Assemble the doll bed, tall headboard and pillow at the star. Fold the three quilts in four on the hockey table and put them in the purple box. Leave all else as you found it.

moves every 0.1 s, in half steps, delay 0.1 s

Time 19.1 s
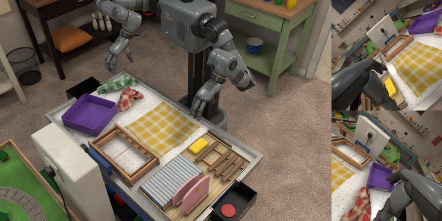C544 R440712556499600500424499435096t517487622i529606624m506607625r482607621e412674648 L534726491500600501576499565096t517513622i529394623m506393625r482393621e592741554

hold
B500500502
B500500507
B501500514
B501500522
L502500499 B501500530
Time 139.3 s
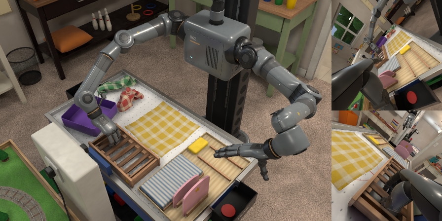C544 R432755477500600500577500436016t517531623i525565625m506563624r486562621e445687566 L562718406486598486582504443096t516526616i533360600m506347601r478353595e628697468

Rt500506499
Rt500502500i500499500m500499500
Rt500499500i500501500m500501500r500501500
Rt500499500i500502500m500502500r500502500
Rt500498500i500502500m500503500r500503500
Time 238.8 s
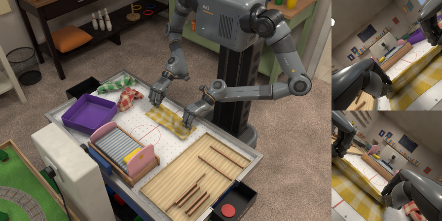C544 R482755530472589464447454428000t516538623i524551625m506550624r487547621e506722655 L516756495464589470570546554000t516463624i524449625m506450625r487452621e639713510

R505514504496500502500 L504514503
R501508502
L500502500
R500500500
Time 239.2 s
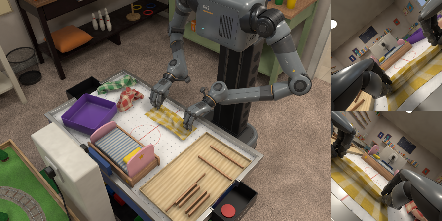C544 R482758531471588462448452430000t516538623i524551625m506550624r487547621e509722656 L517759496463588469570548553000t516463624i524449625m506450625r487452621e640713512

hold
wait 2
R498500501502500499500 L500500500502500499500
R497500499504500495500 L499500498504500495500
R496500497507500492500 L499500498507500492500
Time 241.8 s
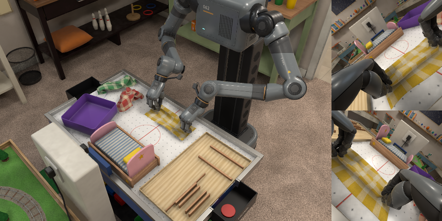C544 R482760530502600496439498421000t516538623i524553625m506554624r487554621e495723642 L517761495495600502578502562000t516462623i524447625m506446624r487446621e628708497

R499498498510500488500t501486501i502517500m500514501r499508499 L499498498511500490500t501513500i502483500m500486500
R499498498513500486500t500491501i501509500m500508501r499507500 L499500498513500486500t500509501i501490500r499492499
R499500498513500486500i500503500 L499498498513500486500i500497499m500497500
R496500497513500486500i500499500 L499498498513500486500r500497500
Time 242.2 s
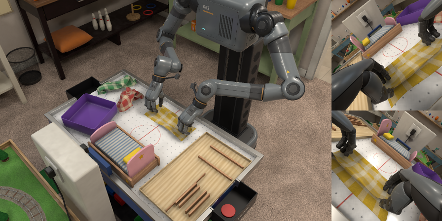C544 R482760530510599503439509421025t517526623i525568625m506567625r486564621e494723639 L517761495503599510578491562025t517474623i525432625m506433624r486435621e626708495

R497500499513500486500 L499498498513500486500t500499500
R497498499513500486500t500501500 L499500498513500486500t500499500
R497498499511500490500 L499500498512498489500
R498498496509500491500 L499500498509498491500
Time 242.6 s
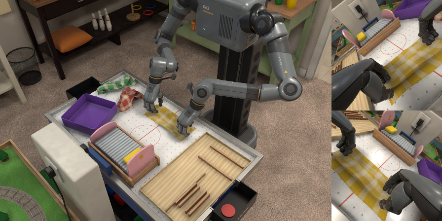C544 R481760530521597513441523423024t517526623i525567625m506567625r486567621e491723633 L517761495513597521576477560024t517473624i525433624m506433624r486433621e621706492

R499500498508500494500 L499500498505500493500
R500500500504500495500 L500500500504500495500
L500498500
hold
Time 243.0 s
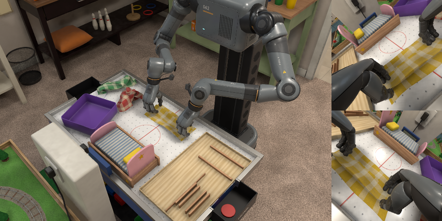C544 R481760530524596517442528424024t517527623i525567625m506567625r486567621e490723631 L517761495517596524575472560024t517473624i525433624m506433624r486433621e619706491

hold
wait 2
R501500502 L503500501
R502498504 L505500504
R505498506502500499500 L505500506
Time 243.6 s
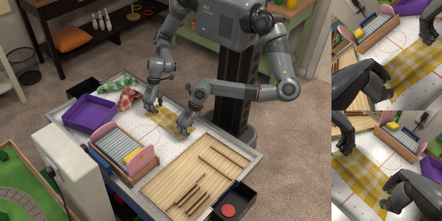C544 R482760531524596517442528424024t517527623i525567625m506567625r486567621e490723631 L517761495517596524575472560024t517473624i525433624m506433624r486433621e619706491

R508500507 L506500508
R509500509 L509500509501502497500
R511498512e498496513 L513500511
R513498511 L511500512
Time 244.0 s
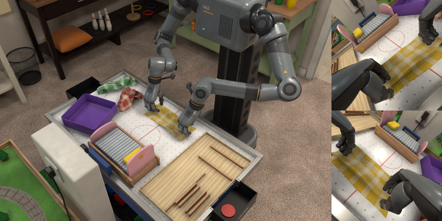C544 R483760532525595517442529424024t517527623i525567625m506567625r486567621e491723632 L519761497518595524575471559024t517473624i525433624m506433624r486433621e620706492

R513500511 L511500512
R510500511 L510500511
R509500509 L509500509
R505500506 L506500508
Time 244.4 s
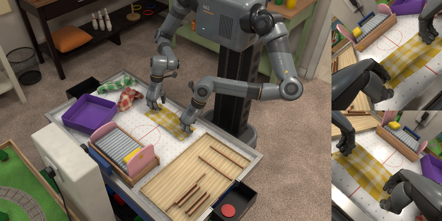C544 R486759535525595517442529424024t517527623i525567625m506567625r486567621e491722634 L521761500518595525575471559024t517473624i525433624m506433624r486433621e622706492

R505500504 L505500504
hold
hold
hold
R500494500498496501500 L500494500499504503500
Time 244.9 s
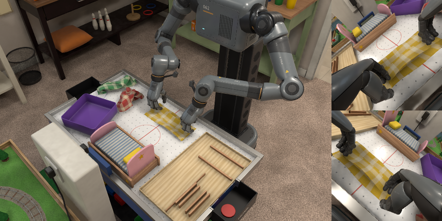C544 R486760536525595518442529424024t517527623i525567625m506567625r486567621e491722635 L522761500518595525575471559024t517473624i525433624m506433624r486433621e623706493

R500486500495490503500 L501488502498508505500
R501480502493486504500 L501480502496512509500
R501474502491482505500 L501474502494518510500
R502472499488478506500 L501470502495524512500
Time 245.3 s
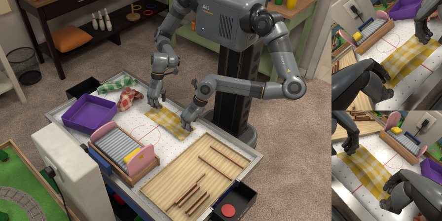C544 R486756536521596516447525419024t517527623i525567625m506567625r486567621e490722637 L522758500515597521581476554024t517473624i525433624m506433624r486433621e625705492

R500474500488474506500 L500472500495526512500
R497480499491470505500 L498480496497530511500
R494488497492468502500 L496490493499532507500e508468480
R493494495494468501500 L494494492498532505500
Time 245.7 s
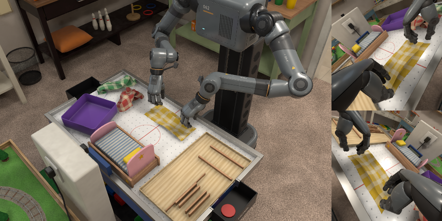C544 R486751535514598512465516408024t517527623i525567625m506567625r486567621e487719641 L522753500511598515592484536024t517473624i525433624m506433624r486433621e629700490

R493496495494468501500 L495494494498532505500
R493494495495466503500 L495494494498532505500
R493494495495468503500 L495494494498532505500
R493496495496468500500 L495494494498532505500
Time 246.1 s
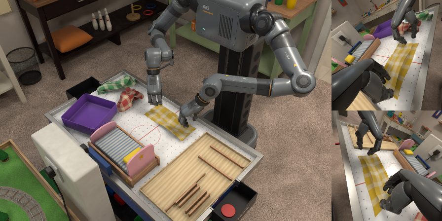C544 R484750534510599511488512401024t517527623i525567625m506567625r486567621e482715642 L521751498510599511598488514024t517473624i525433624m506433624r486433621e629694487

R493496495494468501500 L495494494498534505500
R494494497494468501500 L496494493498534505500
R494494497494468501500 L496494493498532505500
R494496497495466503500 L496494493498532505500
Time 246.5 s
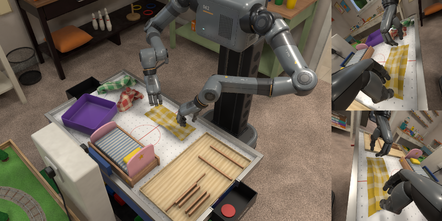C544 R483749533507599509512508401024t517527623i525567625m506567625r486567621e478711641 L519750497508599507599493489024t517473624i525433624m506433624r486433621e628689483

R493496495495466503500 L495494494498532505500
R493494495496468500500 L495494494498532505500
R493494495496468500500 L495494494497532504500
R494496497495468503500 L496494493497532504500
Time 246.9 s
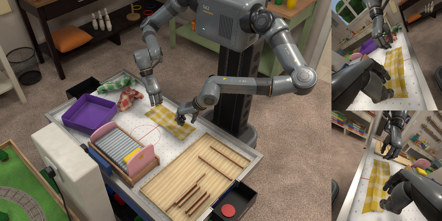C544 R481748532504600506536505407024t517527623i525567625m506567625r486567621e473707639 L518749495506600504594496465024t517473624i525433624m506433624r486433621e626685481

R492496497495468503500 L496494493498532505500
R492494497494468501500 L495494494498534505500
R493494495494468501500 L495494494498532505500
R494496497496472502500 L495494494498528505500
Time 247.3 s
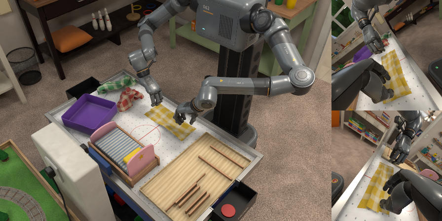C544 R479747531501600503558501418024t517527623i525567625m506567625r486567621e470704637 L517748494503600501582499443024t517473624i525433624m506433624r486433621e622684479

R496498497498476501500 L497496495499524503500
R496496497498482501500 L498498496498518501500
R497498499498488501500 L499498498498512501500
hold
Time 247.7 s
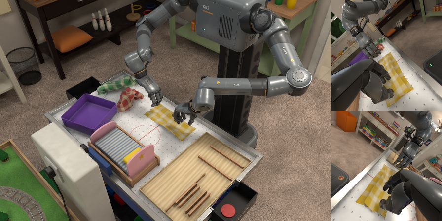C544 R478747530500600501570501429024t517527623i525567625m506567625r486567621e467703633 L516747493500600500572500431024t517473624i525433624m506433624r486433621e619684478

L500498500500502500500
R500500500500500500500
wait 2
Lt500504501i501495502m500504498r500501500
Lt500516502i502482503m500516487r501512493
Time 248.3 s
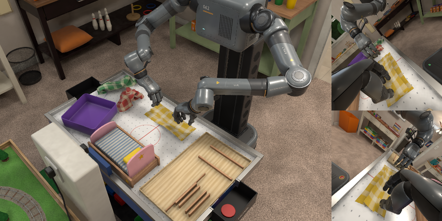C544 R478747530500600500571500430024t517527623i525567625m506567625r486567621e467703633 L516747493500600500571500430025t517474624i525432625m506433624r486433621e619684478

Lt500528501i503472501m500523469r502523477
Lt500532498i503472498m500518457r501526458
Lt500525496i502479496m500507466r500513458
Lm500500483r500503473
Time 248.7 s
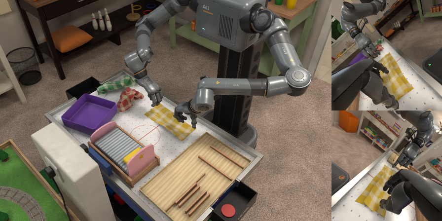C544 R478747530500600500571501430024t517527623i525567625m506567625r486567621e467703633 L516747493500600500571500430057t517503625i528403626m506457586r487460588e619684478

Lm500500494r500501489
Lr500501494
Lr500500496
Rt500499500i500502500m500499500
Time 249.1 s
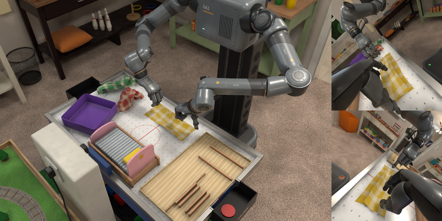C544 R478747530500600500571501430024t517527623i525567625m506567625r486567621e467703633 L516747493500600500571500430070t517512622i529395624m506456575r487460567e619684478

Rt500492502i501510502m500494496r500497498
Rt500478502i502523502m500480479r501482487
Rt500468500i503532500m500477462r502473468
Rt500471498i502525498m500485459r501479457
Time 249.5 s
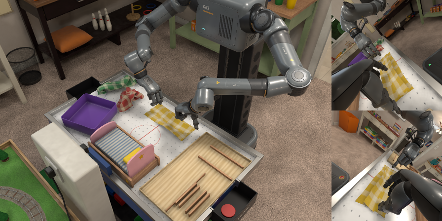C544 R478747530500600500571501430038t517513626i527583627m506553612r487555613e467703633 L516747493500600500571500430070t517512622i529395623m506456575r487460567e619684478

Rt500480496i501516496m500495475r500490463
Rm500499489
Rm500500495
Rr500501495
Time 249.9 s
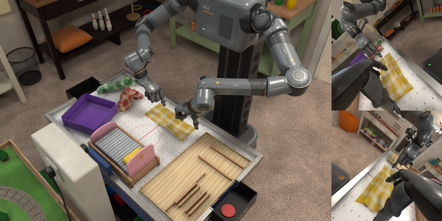C544 R478747530500600500571501430067t517488622i529601625m506543577r487539570e467703633 L516747493500600500571500430070t517512622i529395623m506456575r487460567e619684478

hold
hold
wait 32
R500502500t500511502i500497500 L500502500t500489502i499510502
R502504499t500517502i499492500 L500504500500498500500t500484502i498516502
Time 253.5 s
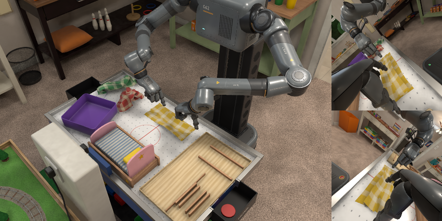C544 R478747530500600500571501430068t517487622i529601625m506544575r487540567e467703633 L516747493500600500571500430070t517512622i529395623m506456575r487460567e619684478

R502506499500502500500t500517501i499491499 L498508501t500484501i499515501
R501508497t500512500i499493499 L498510501500496500500t500489500i499511500
R501510497t500511500i499493499 L496512502500496500500t500490500i499510500
R500512496500502500500t500513500i499489500 L496514502501496502500t500488500i499511500
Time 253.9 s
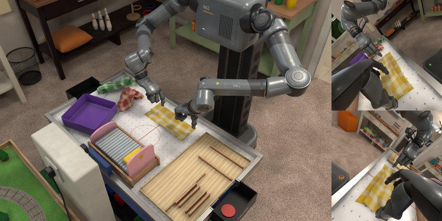C544 R478748530500600500571501429045t517506624i528591625m506544575r487540567e468703633 L516748493500600500572500431044t517495624i527412625m506456575r487460567e619684478

R500514496t500514500i499489500 L496514502501494502500t500487500i499511500
R503514496500502500500i499488500 L496514502500494500500i499511500
R503514496500504500500t500507500i499488500 L496514502500496500500t500493500i500506500
R501514497t500496500i500498500 L496514502500496500500t500494500i499506500
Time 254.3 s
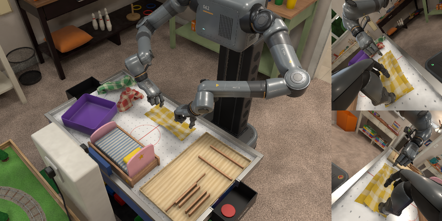C544 R479751529500600501570501428024t517520624i526579625m506544575r487540567e468704632 L515751493500600500575500434024t517482624i526425625m506456575r487460567e619686479

R500512496t500506498i499491498m500500498r500500498 L496514502500494500500t500498499i499507498m500500499r500500499
R500512496498502501500t500501500i500496500m500500499r500500499 L496514502500494500500i500503500r500501500
R502512495t500503500r500500501 L498514501500496500500t500498499i500503499r500501500
R503514496499504498500t501503500i500497500r500500501 L496514502500496500500t500490498i499509498m500500498r500500498
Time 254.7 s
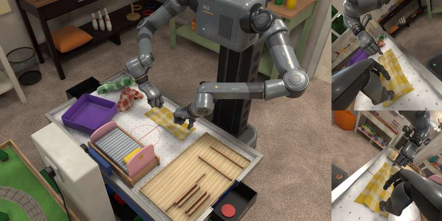C544 R479754528500600500568500427016t517524623i526569624m506544574r487540566e469705632 L514754493500600500577500437016t517478623i525433624m506456575r487460566e618688479

R503514496t501514497i499487496m500500498r500500498 L496516502500494500500t500501500i500500501m500500501r500499500
R501514497500502500500t500501500i500498500m500500501r500500499 L496516502500494500500t501496500i500504499m500500499r500499499
R501512497i500504501r500500501 L498512501t500503501i501494501m500500501r500500501
R501510497500502500500 L498508501498496501500
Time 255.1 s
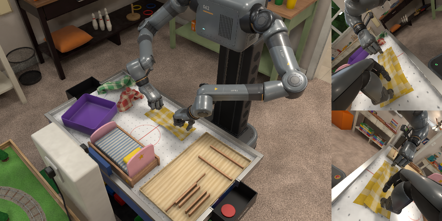C544 R479757527500600500567500426004t517531622i525561623m506544573r487540565e470707631 L514758494500600501580500440011t517474623i525436625m506456574r487460566e618689480

R502506499r500500501 L498506501m500500501
R500504500 L498504501
R500502500
L500502500
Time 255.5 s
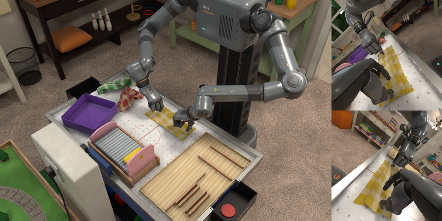C544 R479759527500600500566500425014t517525623i525568625m506543575r487540567e471707631 L513759494500600500581500441014t517475623i525432625m506456575r487460566e618690481

Rt500499500
hold
R500500500
hold
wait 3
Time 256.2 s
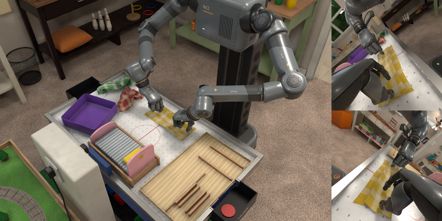C544 R479759526500600500566500425015t517524623i525568625m506543575r487540567e471707631 L513760494500600500581500441014t517475623i525432625m506456575r487460566e618690481

R498504501 L500504500
R496510502 L499510498500498500500
R497512504500502500500 L497514499
R499512503 L498512501
hold
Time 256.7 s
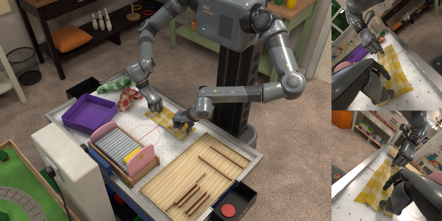C544 R479760527500600500566500425015t517524623i525568625m506543575r487540567e471708631 L513761494500600500581500442014t517475623i525432625m506456575r487460566e617691481

hold
hold
R500500500 L500502500
R500502500
L500504500
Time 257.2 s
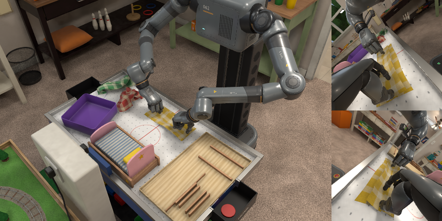C544 R479761527500600500566500425015t517524623i525568625m506543575r487540567e471708631 L513762494500600500581500442014t517475623i525432625m506456575r487460566e617692481

R500502500
R500504500 L500504500
R500504500
R500504500 Lt500501501
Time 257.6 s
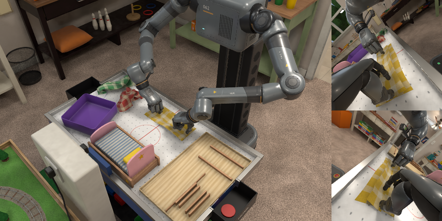C544 R479762527500600500566500425015t517524623i525568625m506543575r487540567e471708631 L513763494500600500581500442014t517475623i525432625m506456575r487460566e617692481

R500504500
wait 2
Rt500502500i500498500 Lt500497500i500501501
R502504499t500504500i499496500 L500504500t500494500i500504501
R503504496 L498504501i500505500
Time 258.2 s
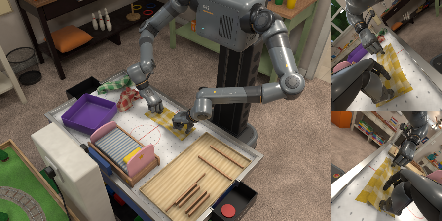C544 R479762527500600500566500425013t516525623i525567625m506543575r487540567e472708631 L513763494500600500581500442012t517474624i525433625m506456575r487460566e617692481

R503502496t500504500i499495500 L496504502t500494500i499507500
R503502496t500504500i499495500 L495504503t500494499i499508499
R503504496i499495500 L495502503t500494499
R504504495t500504500i499495500 L496502502t500494499i499507499
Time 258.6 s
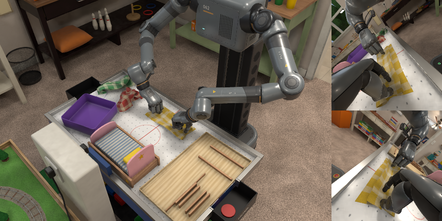C544 R479762526500600500566500425008t516528623i525562625m506543575r487540567e472708631 L512763494500600500581500442004t517469624i525439625m506456575r487460566e616692481

R504502495t500505500i499494500 L497502504t500496500i499506500
R504504495i500494500 L496502505t500496500
R503504496t501506500i500493500 L495502503t500496500i499506500
R503504496t501506500i500493499 L496504502t500494500i499507499
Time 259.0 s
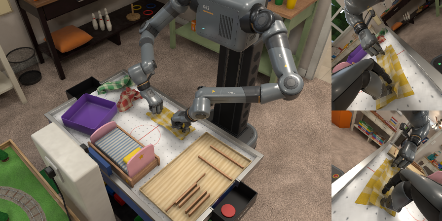C544 R480762525500600500566500425002t516531624i524556626m506543575r487540567e472708630 L511763495500600500581500442000t516465624i524445626m506456575r487460566e615693481

Rt501506499i500492498 Li499507498
Rt500507500i499493498 L498504501t501496499i500504499
R500504500t501507499 L500502500t501489497i499511496m500500499r500500499
Rt501503499i500498499 Lt502482494i498518493m500500497r500500497
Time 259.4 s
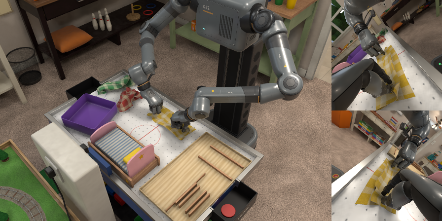C544 R480762525500600500566500425000t516535624i524551625m506543575r487540567e472709629 L511762495500600500581500442000t516464625i524447626m506456575r487460566e615693481

Rt501510497i499491497m500500499r500500499 Lt503479492i498522490
Rt502517494i499484493m500500497r500500497 Lt503479492m500500497r500500497
Rt503523492i498480490 Lm500500497r500500497
Rm500500497r500500497 Lm500500497
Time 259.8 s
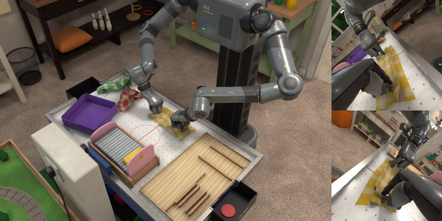C544 R481762525500600500566500425000t515536624i524549625m506544573r487540565e472709629 L511762496500600500581500442000t516462624i524449625m506456571r487460563e615693481

Rm500500497r500500497 L501504497m500500497r500500497
Rm500500497r500500497 Lm500500497r500500497
R498502501m500500497r500500497 L501502497m500500497
R497498499m500500497r500500497 L500498496m500500497r500499498
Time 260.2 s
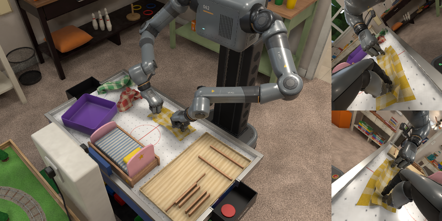C544 R481762525500600500566500425000t514539623i524549624m506544569r487540561e472709629 L511762496500600500581500442000t516462624i524449625m506456567r487460559e615693482

R497492499m500500497 L500492496m500500497
R495488498501500502500m500500497r500501497 L497488495m500499498r500499499
R495482498m500500497 L497482495m500499498r500499499
R494476497 L497476495r500499499
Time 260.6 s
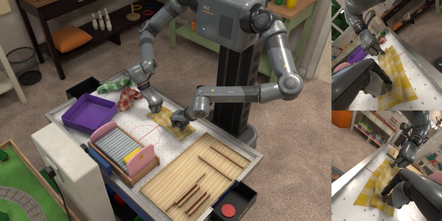C544 R480760524500600500566500425000t514540623i524549624m506544566r487541558e471708629 L510761495500600500581500442000t515460623i524449625m506456564r487459558e615692481

R495474496m500501498r500501499 L497474495r500499499
R495474496 L495474496r500499499
R494476497r500501499 L495476496501502497500
R494478497 L495478496
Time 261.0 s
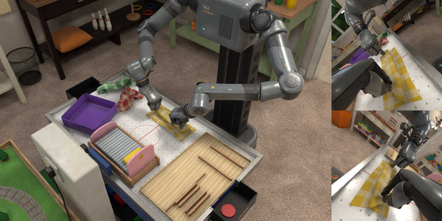C544 R479755523499600500566500425000t513540623i524549624m506545564r487542557e470707628 L509755494500600500581500442000t515460623i524449625m506455563r486457556e615690480

R496482497r500501500 L497484495
R498488496 L500488496
R499492498 L501492497
hold
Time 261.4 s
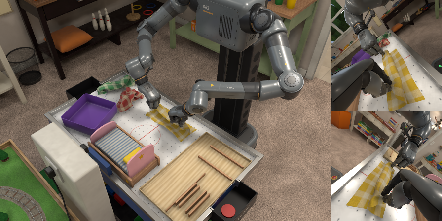C544 R478751523500600500566500425000t513540623i524549624m506545564r486543556e469706627 L509752493501600500581500441000t515460623i524449625m506455563r486457556e614689479

hold
L500500500
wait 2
R497496499 L499496498496500502500
R495492496497498504500 L495492496496500505500
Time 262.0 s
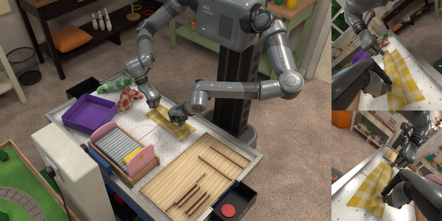C544 R478751523500600500566500425000t513540623i524549624m506545564r486543557e469705627 L508751493501600500581500441000t515460623i524449625m506455563r486457556e614689479

R494486492494498505500 L494486492494500505500
R491482491493500508500 L492482489493500508500
R487476489491500509500 L487476489491500509500
R485474485489500510500 L485474488489500510500
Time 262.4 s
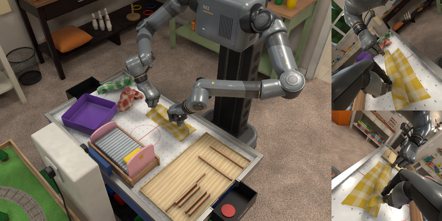C544 R477748521495600496566500425000t513540623i524549624m506545564r486543557e468705627 L507748491495600496581501441000t515460623i524449625m506455563r486457556e615688479

R485472483489500510500 L484472486488500511500
R485472483490500512500 L485472483489500513500
R482472482489500513500 L485472483489500513500
R482474482488500511500 L485474483488500511500
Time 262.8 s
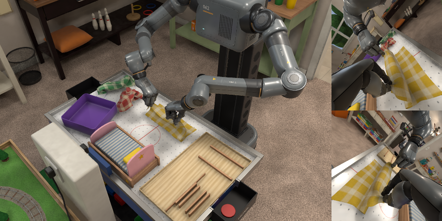C544 R472741516486598487566499425000t513540623i524549624m506545564r486543557e467703627 L502741487486598486581503441000t515460623i524449625m506455563r486457556e616686478

R482476482488500511500 L482474482489500513500
R482478482489500513500 L479476482487500514500
R481478481487500514500 L479480482487500514500
R480482479487500514500 L479482482489500513500
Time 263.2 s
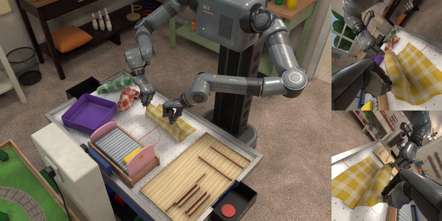C544 R469736512479595479567498425000t513541623i524549624m506545564r486543557e467703626 L498737483478595478580505441000t514460623i524449625m506455563r486457556e616686478

R477488478487500514500 L480488479487500514500
R477496478485500515500t505516494 L479496477485500515500
R482512482487500514500 L484512481486500512500
R488526490489500510500 L489526488488500511500
